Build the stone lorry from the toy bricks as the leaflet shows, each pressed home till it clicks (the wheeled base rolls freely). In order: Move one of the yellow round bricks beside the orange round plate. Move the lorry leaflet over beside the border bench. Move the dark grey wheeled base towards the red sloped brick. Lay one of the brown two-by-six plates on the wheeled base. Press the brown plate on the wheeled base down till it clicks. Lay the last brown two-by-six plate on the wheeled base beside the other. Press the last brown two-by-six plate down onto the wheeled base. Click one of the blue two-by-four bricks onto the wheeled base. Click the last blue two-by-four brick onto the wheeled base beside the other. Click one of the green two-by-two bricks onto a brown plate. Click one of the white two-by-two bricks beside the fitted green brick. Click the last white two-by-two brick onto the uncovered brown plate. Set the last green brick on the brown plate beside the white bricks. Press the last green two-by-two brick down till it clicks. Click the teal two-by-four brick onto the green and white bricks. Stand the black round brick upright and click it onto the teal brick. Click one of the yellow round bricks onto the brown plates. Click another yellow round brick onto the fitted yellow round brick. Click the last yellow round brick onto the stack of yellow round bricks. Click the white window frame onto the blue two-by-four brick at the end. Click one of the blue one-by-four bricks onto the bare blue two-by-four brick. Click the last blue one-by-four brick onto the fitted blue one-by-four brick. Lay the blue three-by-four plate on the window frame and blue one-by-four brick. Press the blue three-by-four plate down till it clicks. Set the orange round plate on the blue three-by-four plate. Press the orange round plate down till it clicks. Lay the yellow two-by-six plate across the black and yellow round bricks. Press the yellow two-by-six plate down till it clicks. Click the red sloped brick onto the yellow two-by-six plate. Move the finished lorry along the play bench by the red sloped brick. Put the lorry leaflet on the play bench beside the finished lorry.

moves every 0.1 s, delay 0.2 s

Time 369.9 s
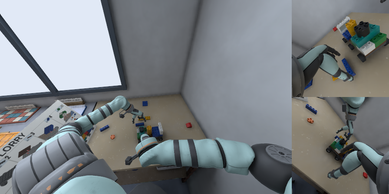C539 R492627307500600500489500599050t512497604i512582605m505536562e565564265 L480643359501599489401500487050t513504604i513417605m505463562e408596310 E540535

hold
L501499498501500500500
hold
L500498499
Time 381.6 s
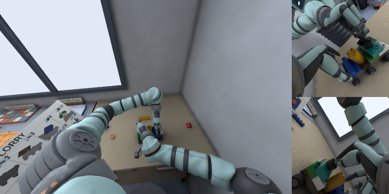C539 R485626335495581559459445573000t514533605i514547606m505536562e561585259 L508631338500600500487500599050t512504604i512418605m505464562e442590333 E540535

Lt500488500i500511500
Rt502481502 Lt500487500i500512500
Rt502481502 Lt500488500i500511500
Lt500497500i500503500
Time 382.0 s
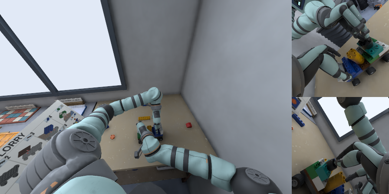C539 R485626335495581559459445573000t514532605i514547606m505536562e562585259 L508631338500600500487500599042t512498604i513424605m505464562e442590333 E540535

Rt502481502 Lt501488499i501512499m500500498
Lt500498500i500504500m499500500
Lt500497500i500503500m500500501
Lt500495499i500506499m500500501
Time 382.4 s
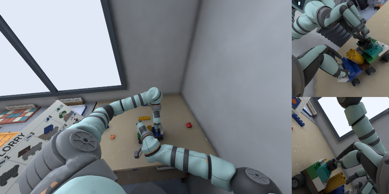C539 R485627335495581559459445573000t513532604i514547606m505536562e561585259 L508631338500600500487500599026t512488604i513434605m505464562e442590333 E540535

Lt501486498i501516497m500500498
Lt500500501i500499500m500499500
Rt503483503
Lt500507501m500500501
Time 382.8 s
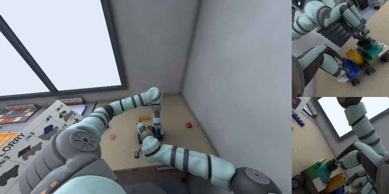C539 R485627335495581559459445573000t512531604i514547606m505536562e561585259 L508631338500600500487500599017t513482604i513441605m505464562e442590333 E540535

Rt504483503
hold
L501500499t500501500
Rt504483503 L501503499
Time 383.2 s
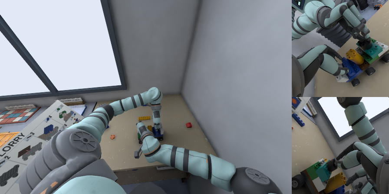C539 R485627335495581559459445573000t512531604i514547606m505536562e561585259 L508631338500600500487500599020t513483605i513438605m505463562e442590333 E540535

L501506499
Rt504484503 L500507499
L499508499
L500510500
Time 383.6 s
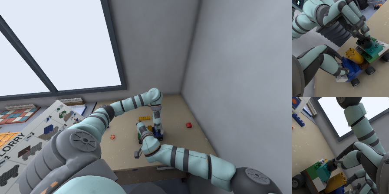C539 R485627335495581559459445573000t512531604i514547606m505536562e561585259 L508632338500600500487500599021t513484605i513438605m505463562e443591332 E540535

L500511500
Rt505484502
Lt500499500i499498501
hold
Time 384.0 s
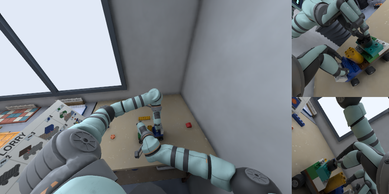C538 R486627336495581559459445573000t512531604i514547606m505536562e562585260 L509633339500600500487500599021t513485604i513438605m505463562e443592333 E540535

Rt505484503
Lt500498500
hold
Li500498502
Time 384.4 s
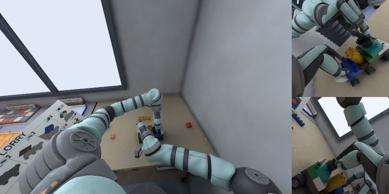C538 R486627336495581559459445573000t512531603i514547606m505536562e562585260 L509633339500600500487500599021t512485604i513438605m505463562e444592333 E540535

Rt506485503 Li500497502
L498505501500499500500
L496495503501497500500
L493487505501493500500t501504500i500491500
L489482507501487499500t500511500i500489499
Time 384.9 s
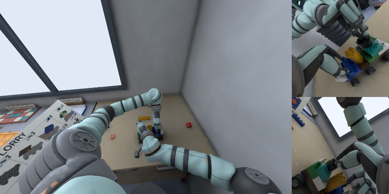C538 R486627336495581559459445573000t513532604i514547606m505536562e561585260 L508633339500600499487501599021t512484604i513438606m505464562e443591333 E540535

L486484509501484499500t500516500i500486499e479496496
Rt503485503 L485487509500482499500t500516500i500488499e479498494
L485490509500481500500e478497493
Rt502485503 L483492510500481500500
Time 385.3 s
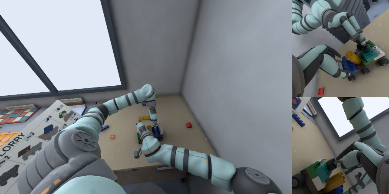C539 R485626335495581558459445573000t514532604i514547606m505536562e561585259 L503627342502600500467501594039t513495605i513423606m505464562e435588332 E540535

L481493511500481500500
L479495511501482500500
Rt502485502 L475496510501482500500
Rt501485502 L472498510500481501500
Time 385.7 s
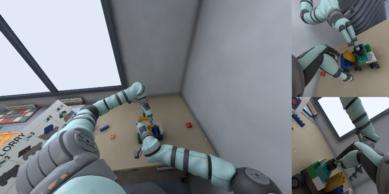C539 R485627335495581558459445573000t514532604i514547606m505536562e562585259 L496624347502600500443501582050t513503604i513418605m505464562e425587329 E540535

L470500509500481501500
L470502507500482501500e475499481
Rt501485503 L470503506500482501500
L471503505500481502500
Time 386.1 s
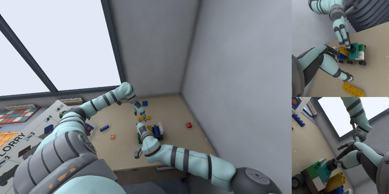C539 R486627335495581558459445573000t513531604i514547606m505536562e562585259 L483624352501600501420500560050t513503604i513418605m505464562e413584322 E540535

L470504504500481502500
L468505503500482501500
L465506502500482501500
L463508501500481501500
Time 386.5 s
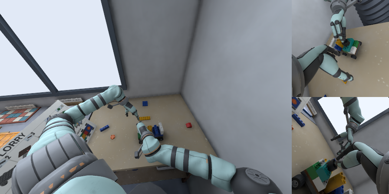C539 R486627335495581558459445573000t512531604i514547606m505536562e562585259 L471626355499600501408499538050t513503604i513418605m505464562e402583313 E540535

Rt502486502 L462509500501481501500e482506469
L462509499501481501500
L462510499501481500500
L463510498501482500500
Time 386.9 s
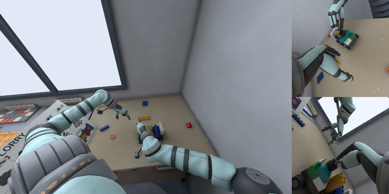C539 R486626335495581558459445573000t512532604i514547606m505536562e562585259 L452630356498600501400498507050t513503604i513418605m505464562e393583301 E540535

L464511497501482500500
L465511497501481500500
L466511496500481500500
L467511495500482500500
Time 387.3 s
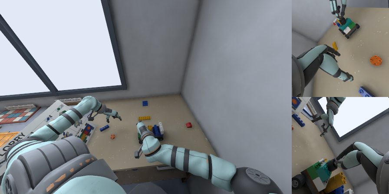C539 R486626335495581558459445573000t512531604i514547606m505536562e562585259 L438634356498600501402499482050t513503604i513418605m505464562e388586287 E540535

L468511494500482500500
L469511494500483499500
L475509495500486499500
Rt503487503 L484506497500490500500
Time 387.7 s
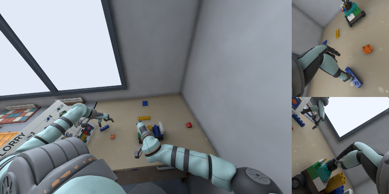C539 R486626335495581558459445573000t512531604i514547606m505536562e562585259 L421640354499600501413500451050t513503604i513418605m505464562e386588275 E540535

L492503498500494500500
hold
L500499499
hold
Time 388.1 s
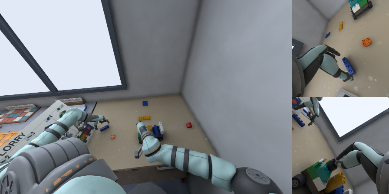C539 R486626335495581558459445573000t512532604i514547606m505536562e562585259 L415643353500600500420500440050t513503604i513418605m505464562e386590270 E540535

hold
hold
hold
hold
L501499500
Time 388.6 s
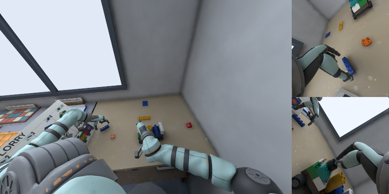C539 R486626335495581558459445573000t512532604i514547606m505536562e562585260 L415643353500600500420500440050t513503604i513418605m505464562e386590270 E540535

hold
hold
Rt502486502
hold
hold
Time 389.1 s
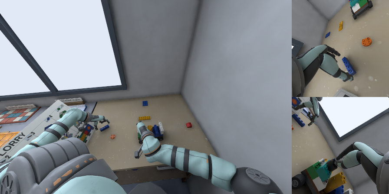C539 R486626335495581558459445573000t512532604i514547606m505536562e562585259 L415644353500600500420500440050t513503604i513418605m505464562e386590270 E540535

L501501500
L501505501
L501510501500501500500
L501513501
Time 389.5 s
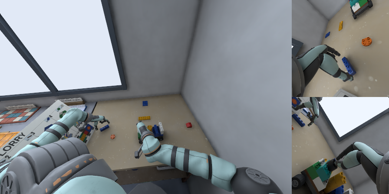C539 R486627335495581558459445573000t512532604i514547606m505536562e562585259 L415644353500600500420500440050t513503604i513418605m505464562e386590270 E540535

L501511500
L500507499
hold
hold
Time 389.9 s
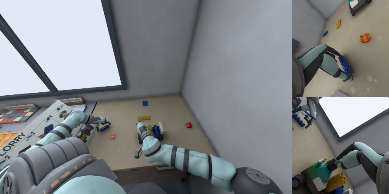C539 R486626335495581558459445573000t512532604i514547606m505536562e562585259 L415650354500600500419500441050t513503604i513418605m505464562e388593271 E540535

Lt500497500i500503500
Lt500495500i500506500
Rt502487503 Lt500495500
Lt500495500i500505500
Lt500495500i500506500
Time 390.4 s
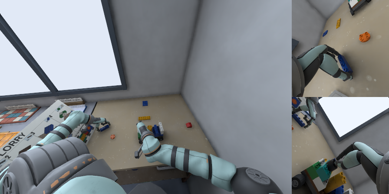C539 R486627335495581558459445573000t512532604i514547606m505536562e562585259 L415650354500600500419500441046t513501604i513421605m505464562e388594271 E540535

Lt500498500i500503500
Lt500493501i500507501m500500499
Lt500487500i501512500m500500497
Lt500485500i501514500
Li501514500m500500497
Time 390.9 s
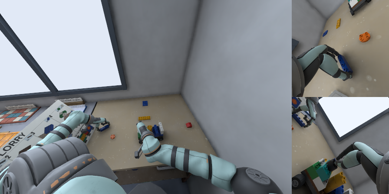C539 R486626335495581558459445573000t512532604i514547606m505536562e562585260 L415650354500600500419500441041t513498604i513425605m505464562e388594271 E540535

Li501514500m500500497
hold
Lt501486500m500500497
L501498500
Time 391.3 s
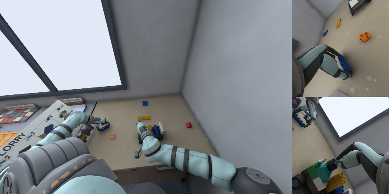C539 R486626335495581558459445573000t512532604i514547606m505536562e562585260 L415650354500600500419500441039t513497605i513426606m505463558e388594271 E540535

L501492500
L502485499500501501500m500500498
L512478501500507501500e496491508
L524473503500515500500e497490518
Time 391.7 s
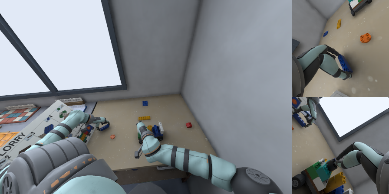C539 R486626335495581558459445573000t512532604i514547606m505536562e562585259 L415648354500600500419500441039t513497605i513426606m505463555e388593271 E540535

L534474505499522499500m500499499e500490528
L540477507499526500500
L543479507500527500500
Rt502486502 L544480506500527499500
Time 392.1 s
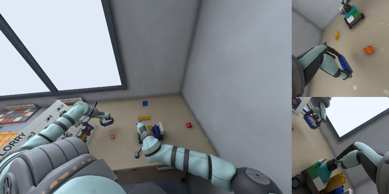C539 R486627335495581559459445573000t512532604i514547606m505536562e562585260 L427638356500600500407500464040t513497605i513426606m505463553e387589278 E540535

L544481505500527499500
L545483504500527500500
L546484503500527499500
L547485501500527499500
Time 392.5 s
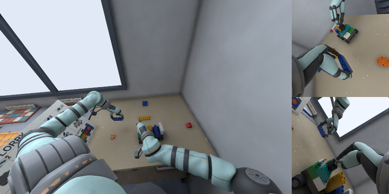C539 R486627335495581558459445573000t512532604i514547606m505536562e562585259 L447630359499600500400499505040t513497605i513426606m505462553e391585296 E540535

L549487499500526500500
L549489498500526500500
Rt502487503 L549490496500527499500
L548490493500527499500
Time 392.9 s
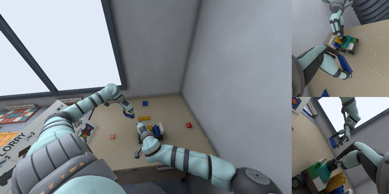C539 R486627335495581558459445573000t512531604i514547606m505536562e562585259 L468625359499600500411499545040t513497605i513426606m505462553e402582314 E540535

L545491489500527499500
L542493484500527499500e541507521
L539495478500527499500
L536497474500526500500
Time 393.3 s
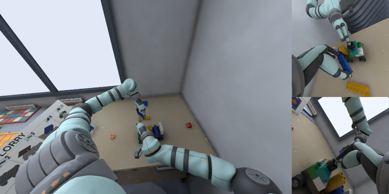C539 R486627335495581558459445573000t512532604i514547606m505536562e562585259 L486622356500600500433500574040t513497605i513426606m505462553e419582328 E540535

L534498472500526500500
L531500472500524499500
L522509477499518499500t502486499i500514499m500500499
L513517484499511500500
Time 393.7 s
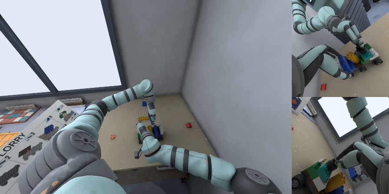C539 R486627335495581558459445573000t512532604i514547606m505536562e562585259 L504622344500600500473500596040t513497605i513426606m505462553e435584334 E540535

L506518492500505500500
L501515496
L499508498
hold
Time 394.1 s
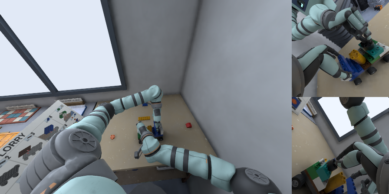C539 R485627335495581558459445573000t512532604i514547606m505536562e561585259 L509629339500600500487500599040t514497604i512426605m505462552e443588334 E540535

hold
Lt499486500
hold
hold
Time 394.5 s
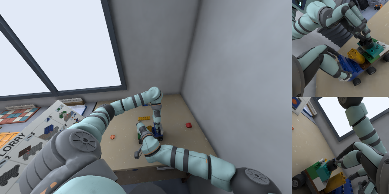C539 R485627335495581558459445573000t512532604i514547606m505536562e561585259 L509630339500600500487500599040t514497604i512426605m505462552e443590333 E540535

hold
hold
hold
hold
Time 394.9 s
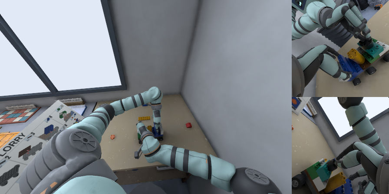C539 R485627335495581558459445573000t512532604i514547606m505536562e561585259 L509630339500600500487500599040t513497604i512426605m505462552e443590333 E540535

Rt502486502 L499499498501501499500
L499500498
L500501498501501499500
L500502498
Rt502487502 L500502499e501506497
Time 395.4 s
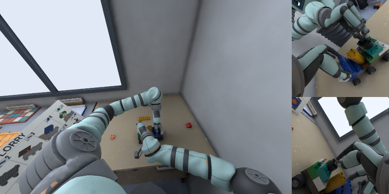C539 R485627335495581558459445573000t512532604i514547606m505536562e561585259 L508631338501600501488499599040t513497604i512426605m505462552e442590333 E540535

L500501499
L500500499
hold
hold
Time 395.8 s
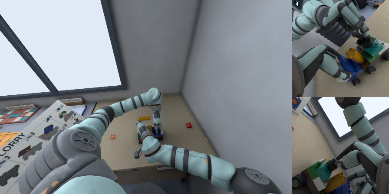C539 R485627335495581558459445573000t512532604i514547606m505536562e561585259 L508632338502600501488499599040t513497604i512426605m505462552e443592332 E540535

hold
hold
L501499499500499501500
L501500499t499485500i502514500
hold
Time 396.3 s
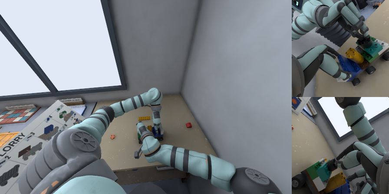C539 R485627335495581558459445573000t512531604i514547606m505536562e561585259 L508632338502600501488499599040t513497604i512426605m505462552e443592332 E540535

Rt503488503
hold
hold
hold
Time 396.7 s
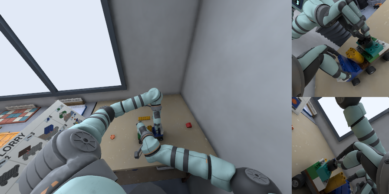C539 R485627335495581558459445573000t512532604i514547606m505536562e561585259 L508632338501600501488499599040t512497604i513426605m505462552e443592332 E540535

hold
Lt501489500i500509500
Lt500497500i500503500
Lt500501500i500499500
Lt500501500i500499500
Lt500502500i500498500
Lt500502500i500498500
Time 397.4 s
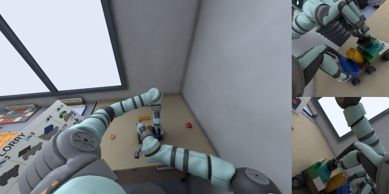C539 R485627335495581558459445573000t512532604i514547606m505536562e561585259 L508632338501600501488499599042t512498604i513425605m505462552e443592332 E540535

Lt500505500i500494500m500501502
Lt501503500m500501505
hold
Lm500500505
L500497499m500500505
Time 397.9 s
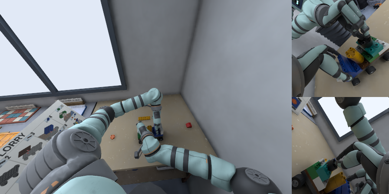C539 R485627335495581558459445573000t512532604i514547606m505536562e561585259 L508632338501600501488499599049t512503604i513419605m505463554e443592332 E540535

L500492499m500500505
L500487500500500501500
L499485500
L499487500499499500500
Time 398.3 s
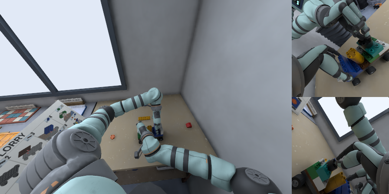C539 R485627335495581558459445573000t512532604i514547606m505536562e561585259 L508632338501600501488499599049t513503604i513418605m505464560e443591332 E540535

L500492499
L500496499
hold
Lt500495500i500504500
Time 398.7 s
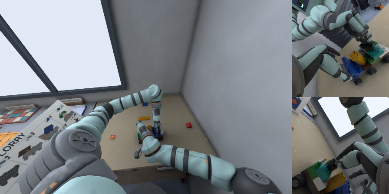C539 R485627335495581558459445573000t512532604i514547606m505536562e561585259 L508627339500600500487500599049t513503604i513418605m505464562e442588334 E540535

Lt500490500i500509500
Lt500487500i500512500
Lt500488500i500512500
Lt500498500i500504500
